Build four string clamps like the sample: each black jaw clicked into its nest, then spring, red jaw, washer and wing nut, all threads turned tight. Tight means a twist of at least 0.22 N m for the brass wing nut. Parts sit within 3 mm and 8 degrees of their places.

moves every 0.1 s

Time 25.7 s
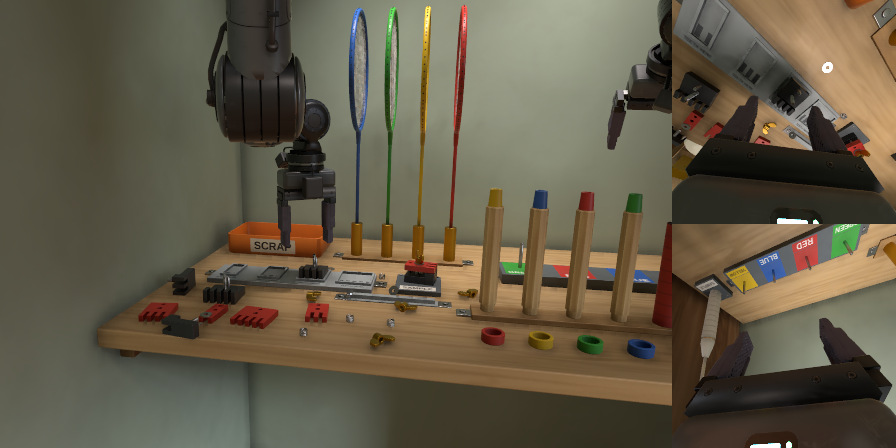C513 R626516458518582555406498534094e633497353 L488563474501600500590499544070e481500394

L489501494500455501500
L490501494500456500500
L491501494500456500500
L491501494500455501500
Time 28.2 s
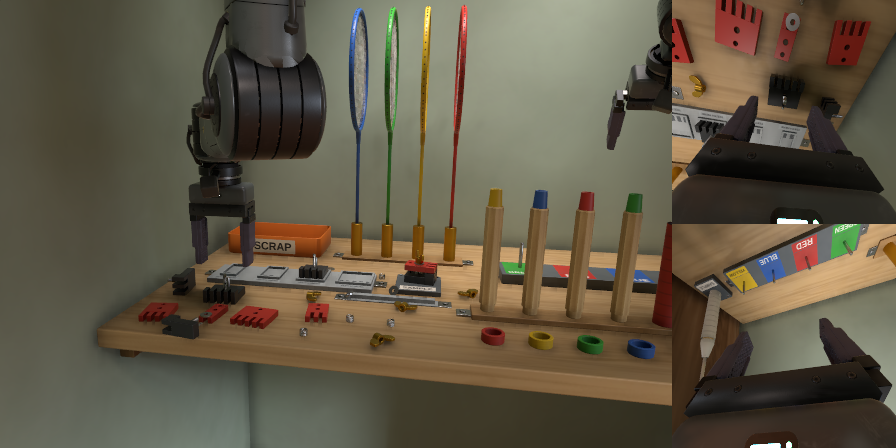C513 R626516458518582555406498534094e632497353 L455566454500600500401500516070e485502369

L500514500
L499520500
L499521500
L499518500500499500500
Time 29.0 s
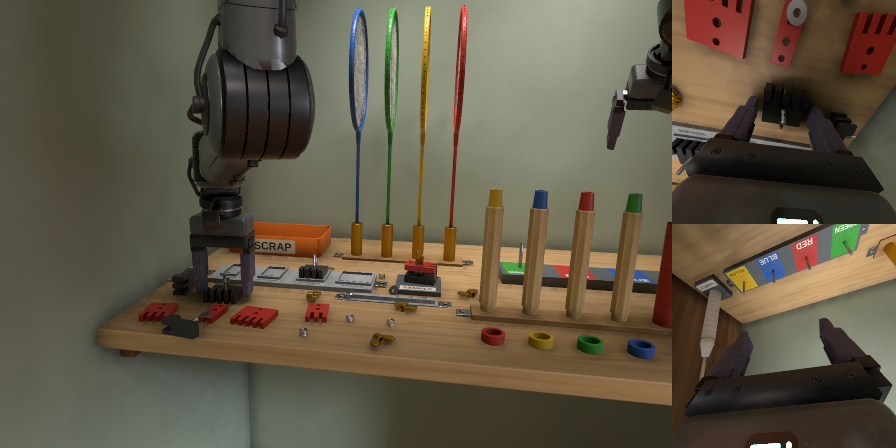C513 R626516458518582555406498534094e632497353 L455579454500600500401500514070e483502371

hold
L500500500500500500460
L500500500500500500460
L500500500500500500460
hold
L500500500500500500460
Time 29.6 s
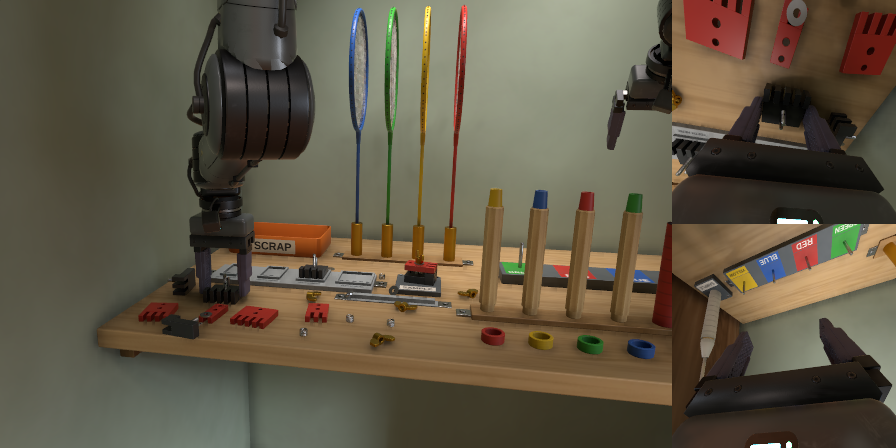C513 R626516458518582555406498534094e632497353 L455579454500600500401500514055e483502371

L500500500500500500460
L500498500500500500490
L500493500500500500490
L501487501500500500490
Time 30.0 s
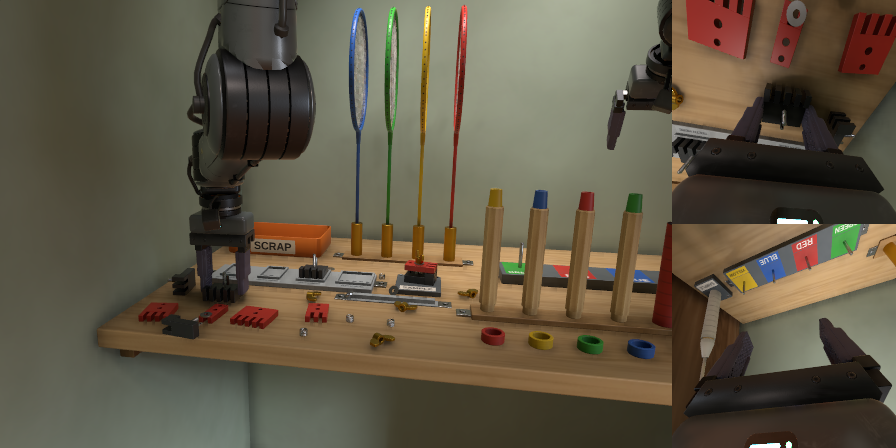C513 R626516458518582555406498534094e632497353 L455578454500600500401500514054e483502371

L506480502
L512476504
L523479507500501500500
L533485511
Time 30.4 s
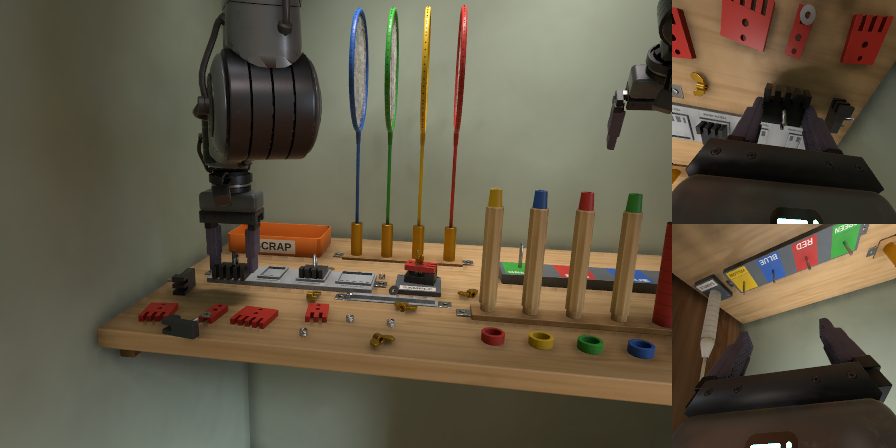C513 R626516458518582555406498534094e632497353 L460568456500600500401500515054e484502369

L543493514
L549498517500501500500
L551500517
L551500517500501500500
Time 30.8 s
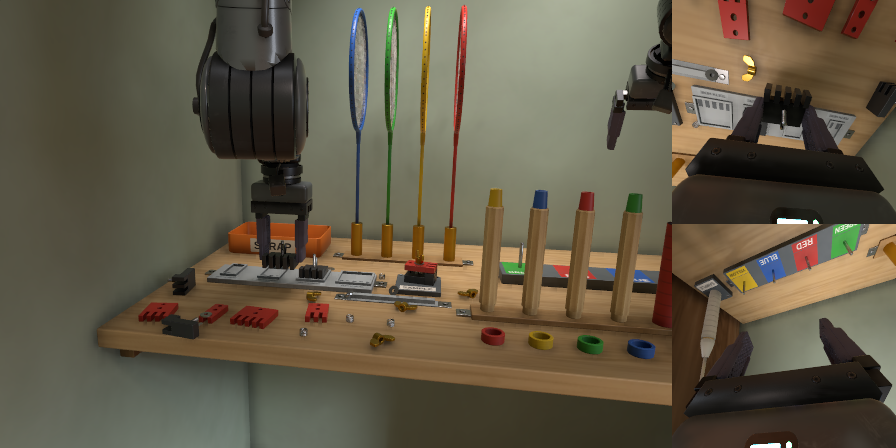C513 R626516458518582554406498534094e632497353 L478566462499600500401499516054e482502373

L551501517
L549501517500501499500
L545503515
L538507513
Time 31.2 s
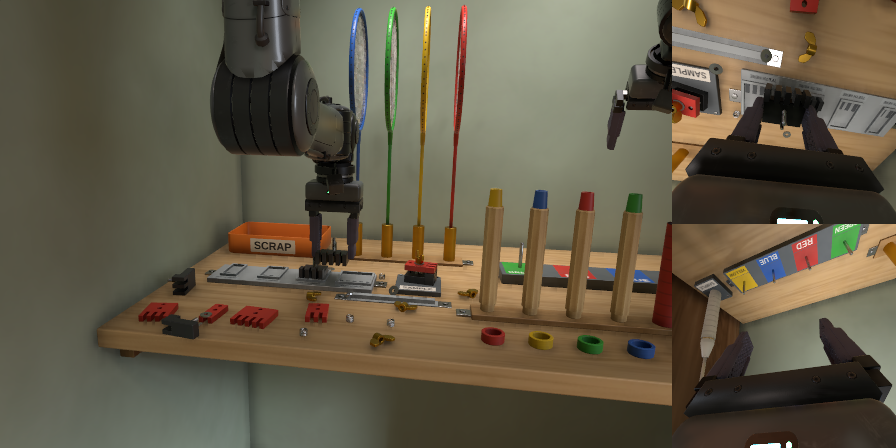C513 R626516458518582555406498534094e632497353 L503567470500600500402500517054e484502382

L525511509500501500500
L514513505
L506512502
L502509500
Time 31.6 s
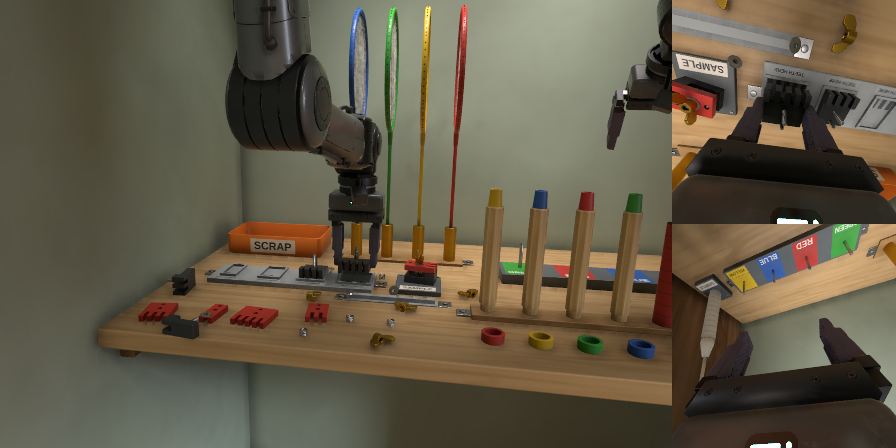C513 R626516458518582555406498534094e632497353 L511573473499600500402500518054e486501387

L500504500
hold
hold
L499500500504500502500
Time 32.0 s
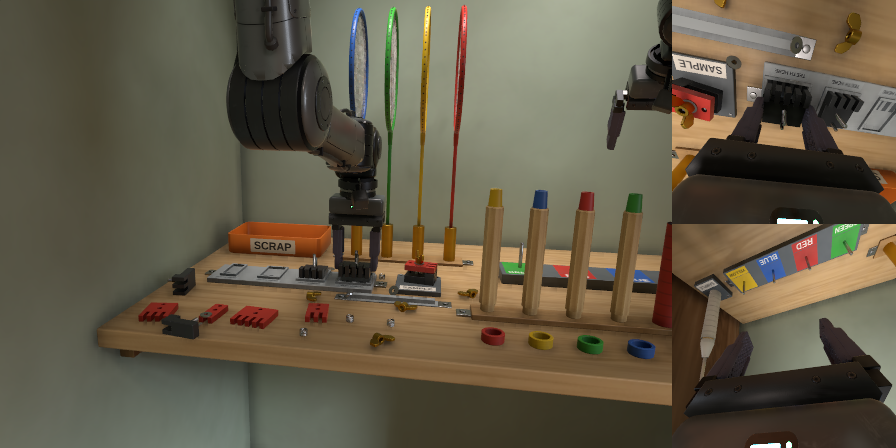C513 R626516458518582555406498534094e632497353 L511574473500600500402500518054e487501387

L498500501507500504500
L498501500505500503500
L500502500502500501500
L501503501
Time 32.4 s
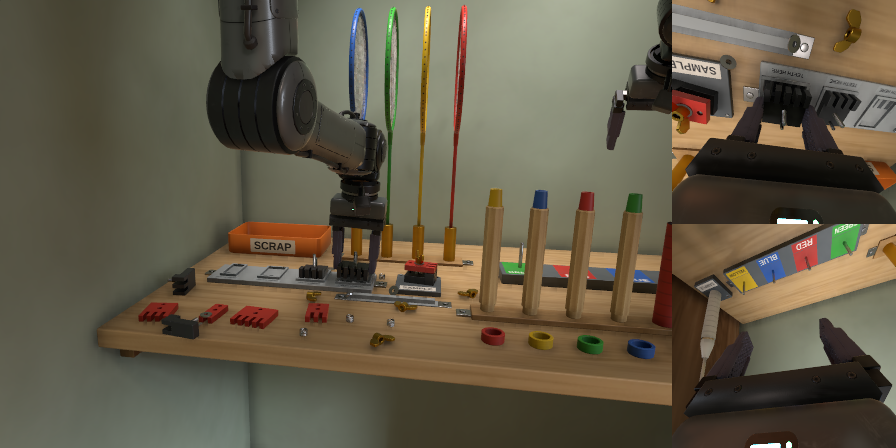C513 R626517458518582554406498534094e632497353 L510574473496600507402494518054e482501386

L500503500
L501501497
L503501495
L502502497496500498500
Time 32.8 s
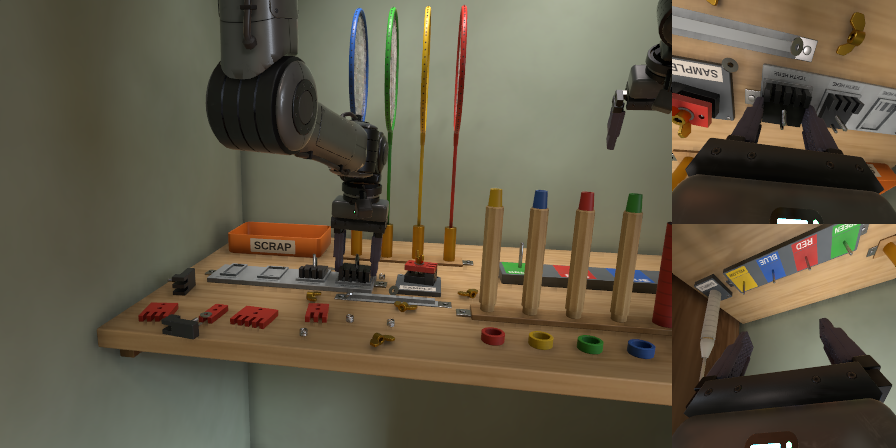C513 R626516458518582555406498534094e632497353 L511575472496600507402494518054e482501385

L500504499493500496500
L500506500494500496500
L499506500
L499507499
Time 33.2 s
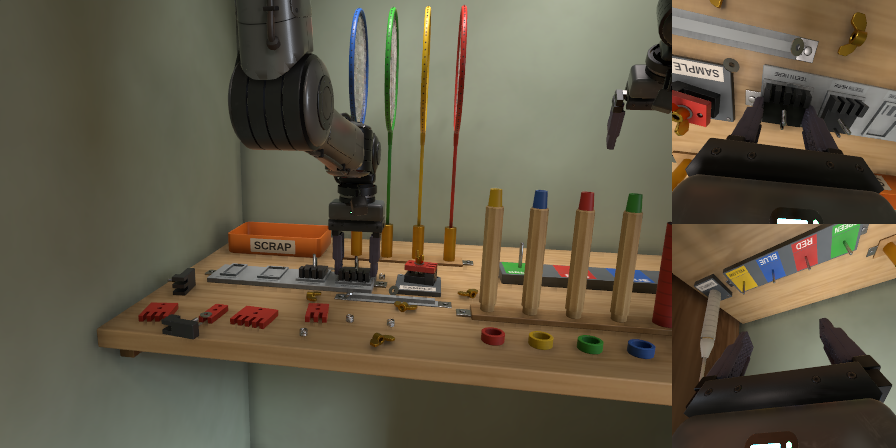C513 R626516458518582555406498534094e632497353 L511576472500600500402500518054e487501387

L499510499
L499512498
L499512498
L499513498
L499512498
L500508499
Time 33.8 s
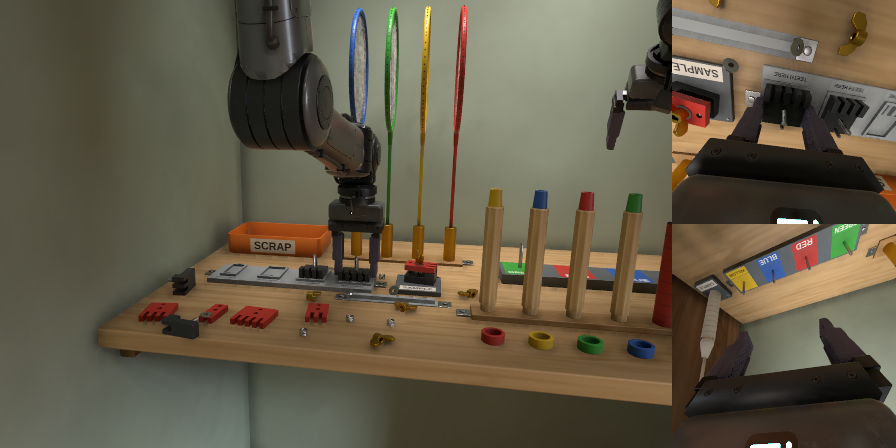C513 R626517458518582555406498534094e633497353 L511576472500600500402500518054e487501387

L500503499
L500500500
L500498500
hold
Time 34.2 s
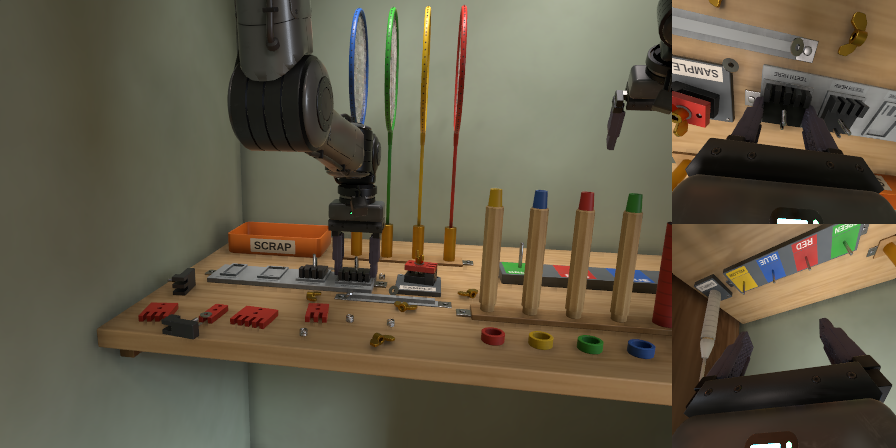C513 R626516458518582555406498534094e632497353 L511576472500600500402500518054e487501387

hold
hold
L500500500
hold
hold
hold
L500500500500500500510
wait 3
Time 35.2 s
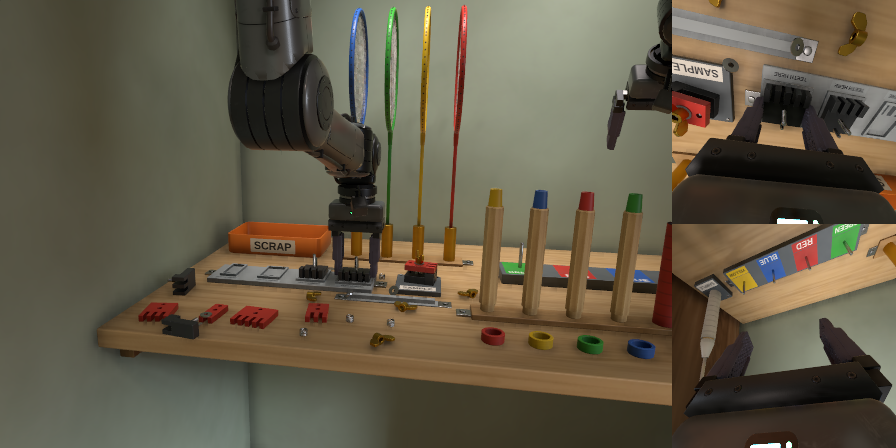C513 R626516458518582555406498534094e632497353 L511576472500600500402500518054e487501387

hold
hold
hold
L500494500
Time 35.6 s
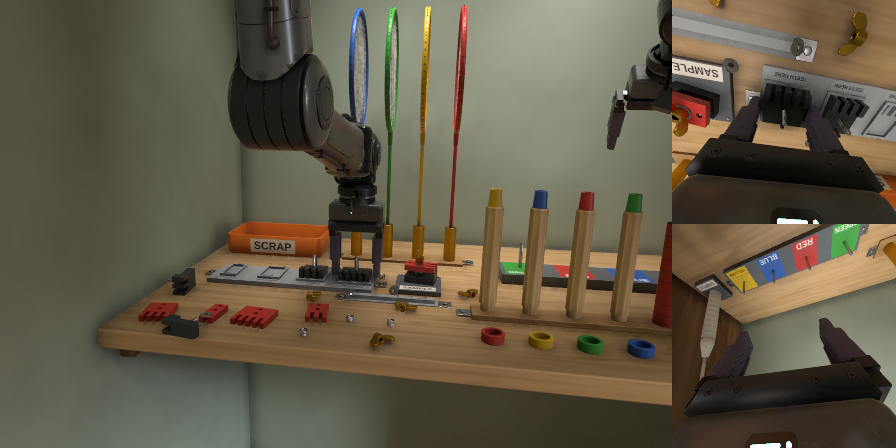C513 R626516458518582555406498534094e632497353 L511576472500600500402500518064e487501387

L499487500
L497480501501500500500
L493474502502499500474
L483476504506499499500
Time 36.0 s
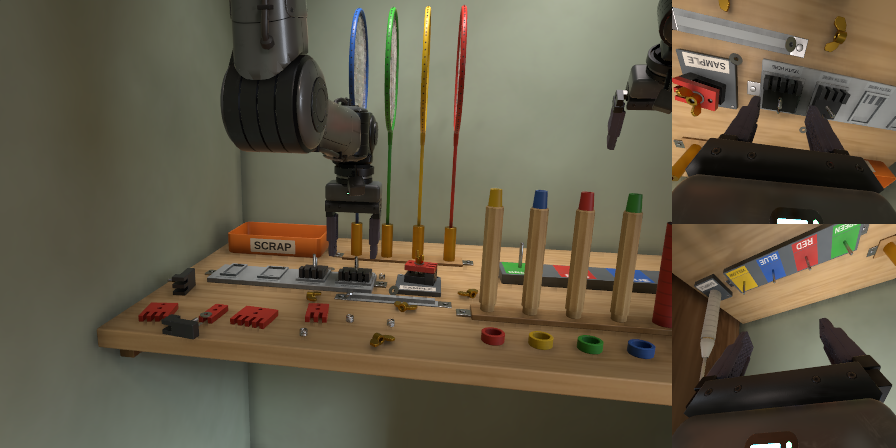C513 R626516458518582555406498534094e632497353 L509568473500600502402500518064e486501385

L472482507510498499500
L461490509513497498500
L452496510517497498500
L449500508519496498500
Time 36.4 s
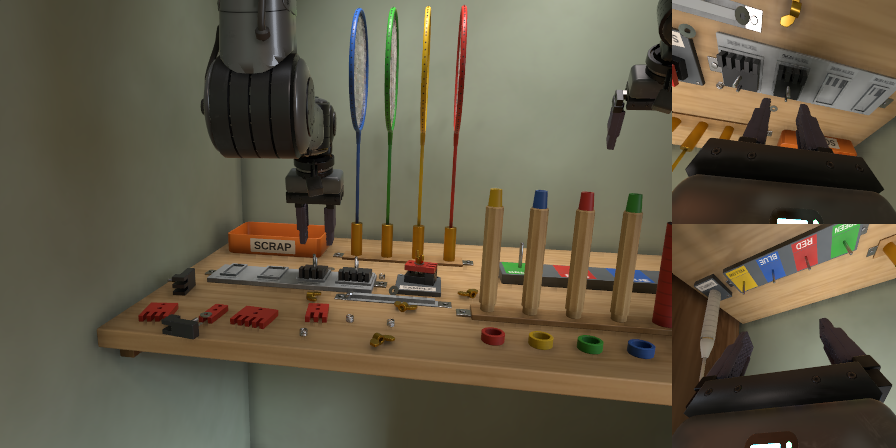C513 R626516458518582555406498534094e632497353 L490562477503597525401499513038e483502375

L447501505519496498500
L448500500518497498500
L448500494516497498500
L450501486511497499500
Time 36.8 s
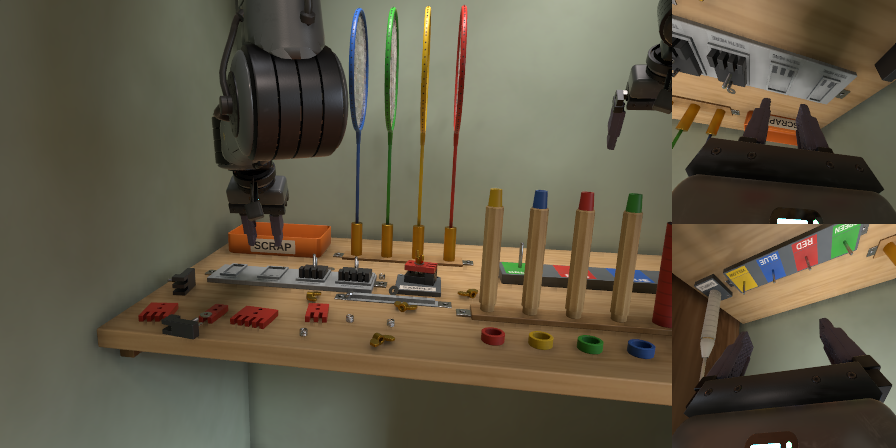C513 R626516458518582555406498534094e632497353 L466563476504587549400500508038e490501365

L452502479507498499500
L453501476
L454502474501500500500
L457502476
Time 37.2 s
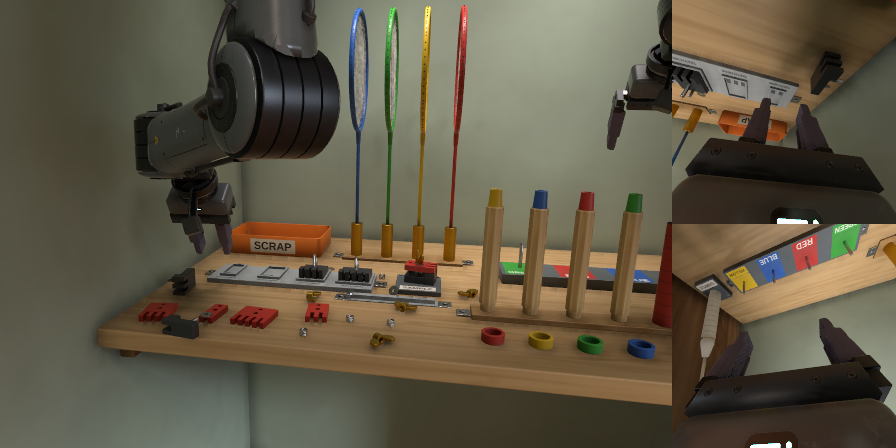C513 R626516458518582555406498534094e632497353 L446563465504585553400500507038e487501362

L462501478
L472501483
L481501489
L491501494
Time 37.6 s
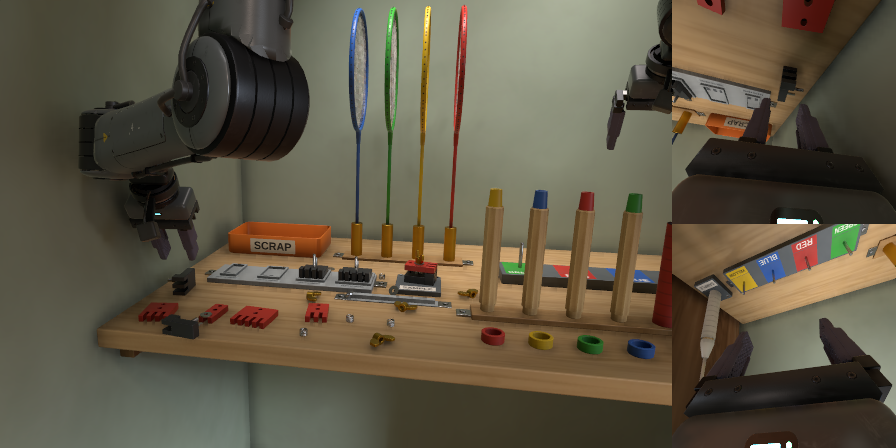C513 R626516458518582555406498534094e632497353 L435564458504585553400500507038e481501361

hold
hold
hold
hold
L500505500497500500500
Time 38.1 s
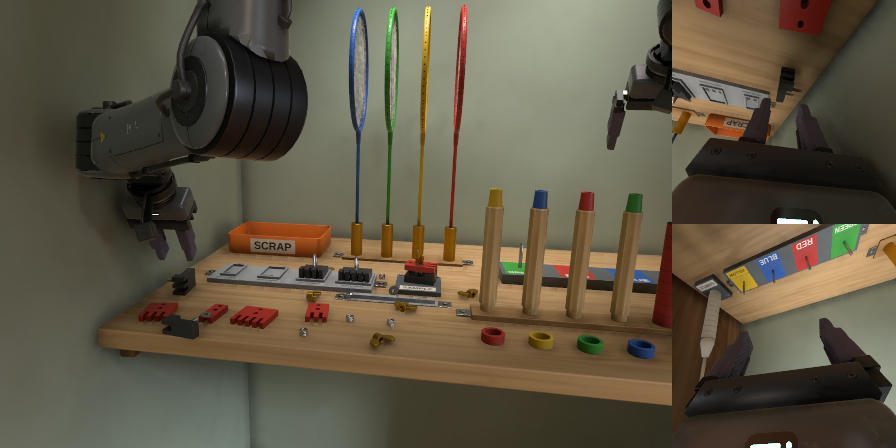C513 R626516458518582555406498534094e632497353 L434564458504585552400500507038e480501361

L500511499493500501500
L500516498490500501500
L500521497489500501500
L499521498492500501500
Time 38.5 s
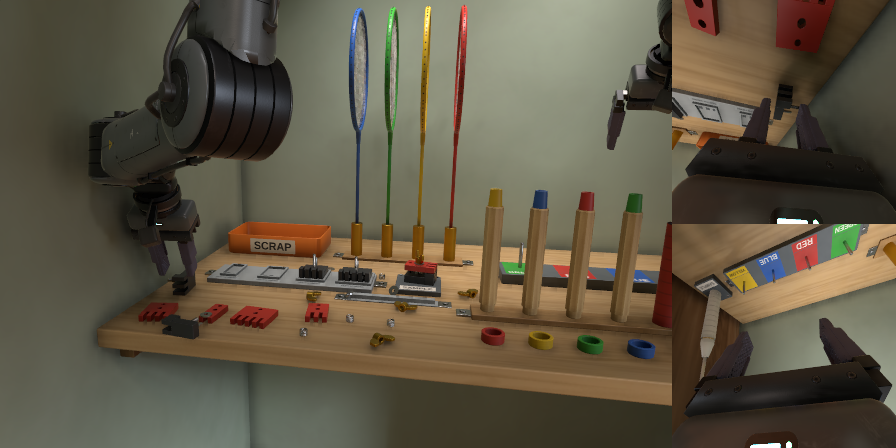C513 R626516458518582555406498534094e632497353 L434572458503592540400500507038e477501364

L500518499496500500500
L500512500498500500500
L500507500
hold
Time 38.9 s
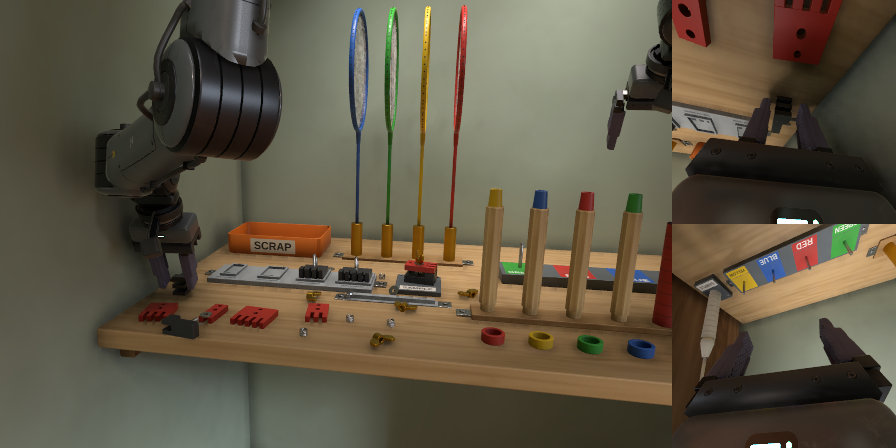C513 R626516458518582555406498534094e632497353 L434576458503593537400500507038e475501365

L500501499500500500462
hold
hold
hold
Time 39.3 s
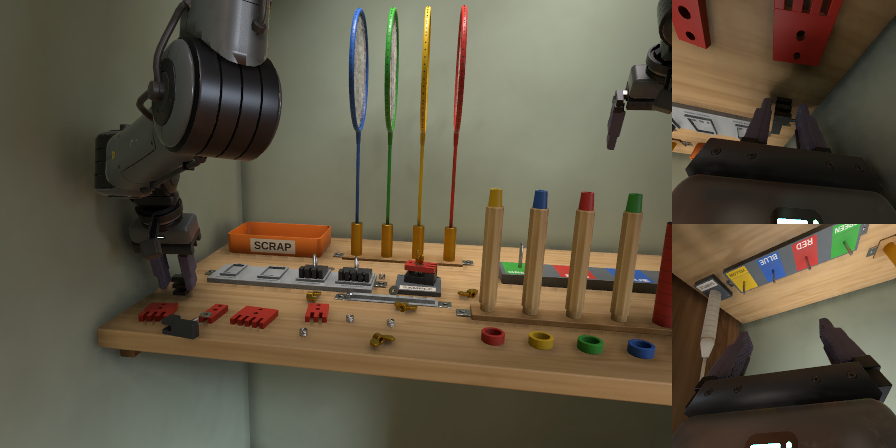C513 R626516458518582555406498534094e632497353 L434577457503593537400500507035e475501365

hold
hold
hold
L501495500500499500500
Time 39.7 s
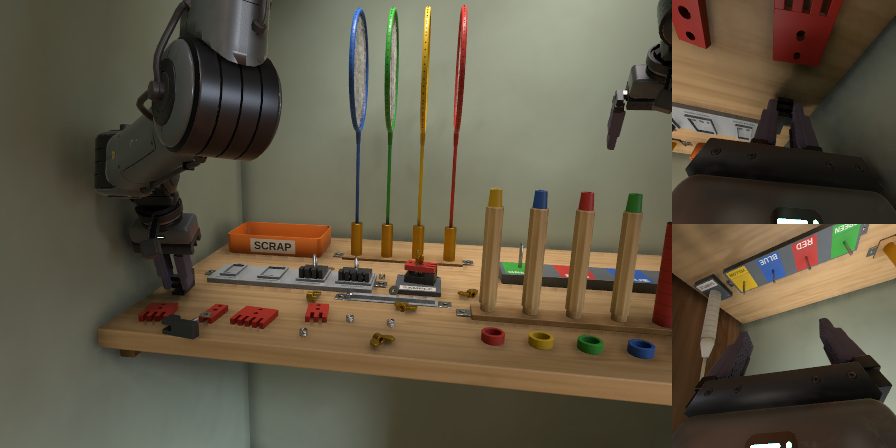C513 R626516458518582555406498534094e632497353 L434577457503593537400500507021e475501365

L503490499500498500500
L511488497500493500500
L520488494500487500500
L531493490500480500500
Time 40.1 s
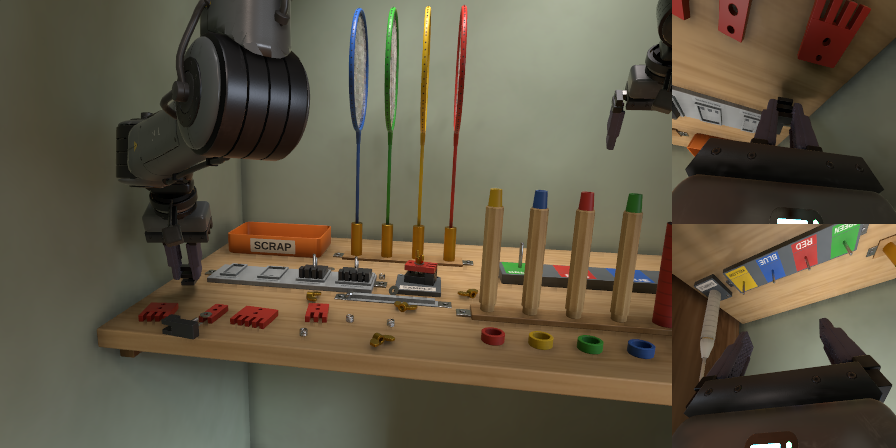C513 R626516458518582555406498534094e632497353 L439572456498593537400500496021e481501361

L538499489501475500500
L536505488501476500500
L529508489500480501500
L518507493500487501500
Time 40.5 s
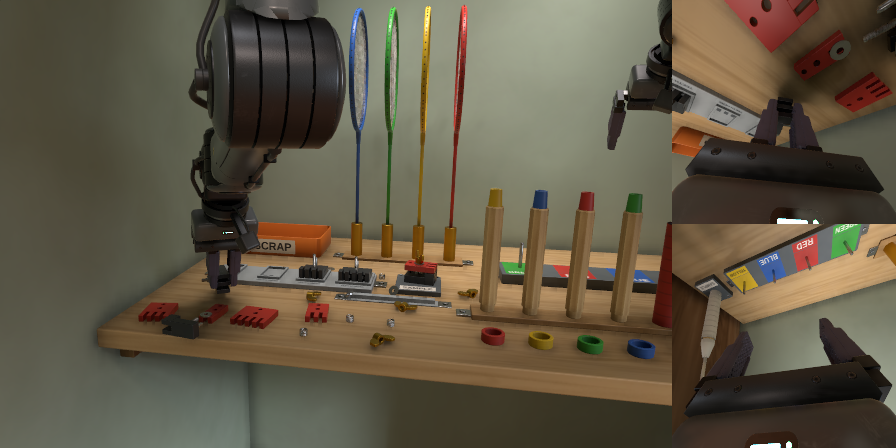C513 R626516458518582554406498534094e632497353 L456574450485593535408500460021e489497349

L508506497500493500500
L502504499
hold
L500500500
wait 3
L500501500
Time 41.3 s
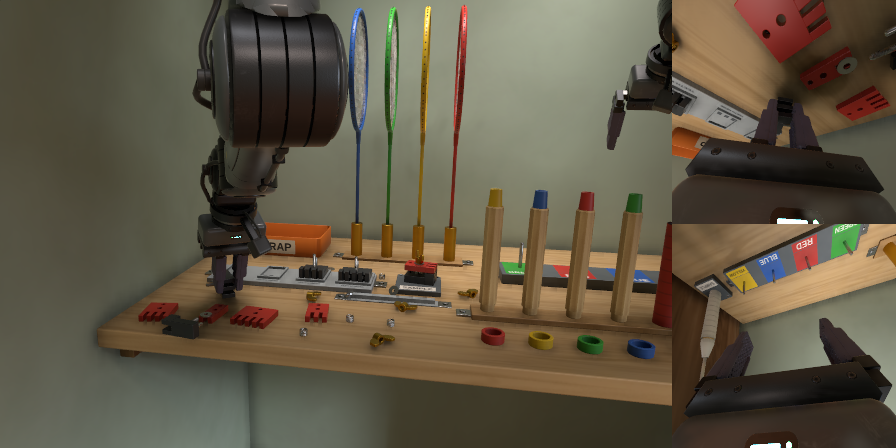C513 R626516458518582555406498534094e632497353 L457575450484593534410500456021e490497348

L500502500
L500503501
L500504501
L500504500500500500510
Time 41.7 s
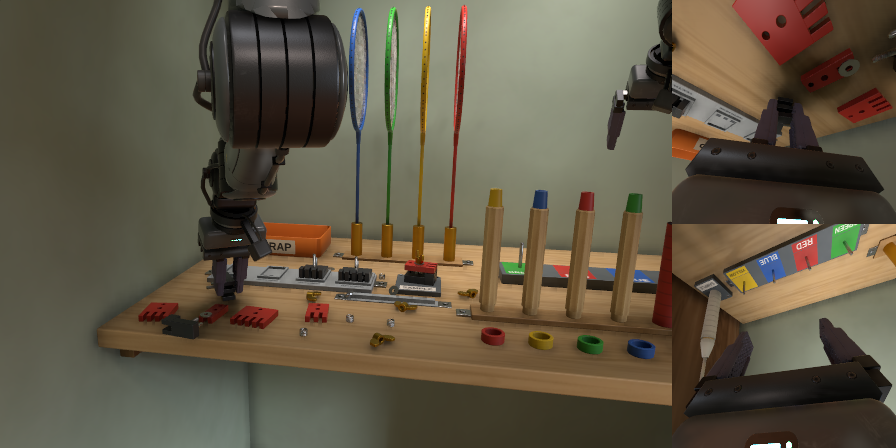C513 R626516458518582555406498534094e632497353 L457576450484593534410500456021e490497349

hold
hold
hold
hold
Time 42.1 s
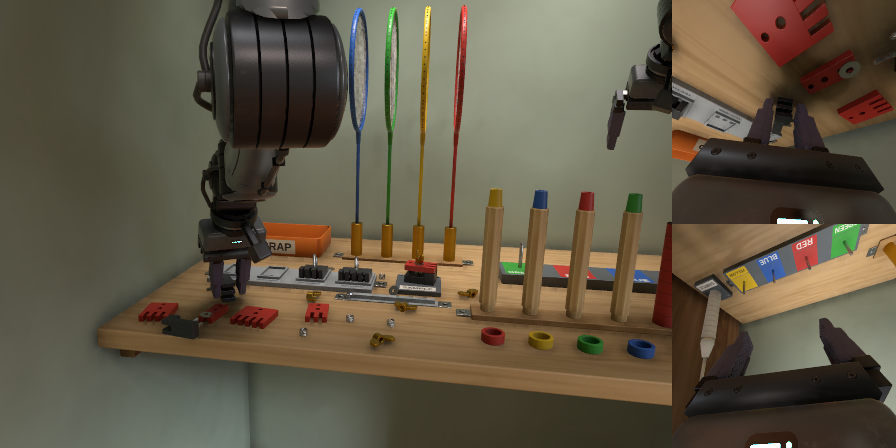C513 R626516458518582555406498534094e632497353 L457577450484593534410500456031e490497349

hold
L500499500
L500494500
L500488500499502500500
L498483501497509501500
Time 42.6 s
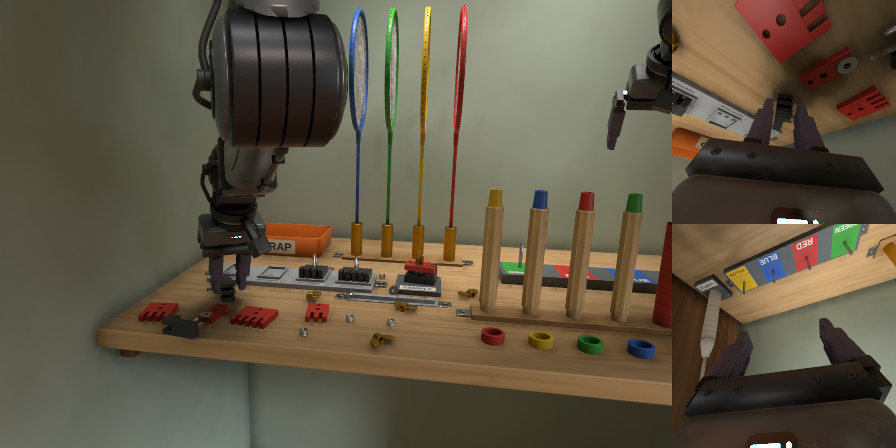C513 R626516458518582555406498534094e632497353 L457574450484593534409500458031e490497348

L496482501496517502490
L494486501493527502500
L493491502490536503500
L491494503489542504500
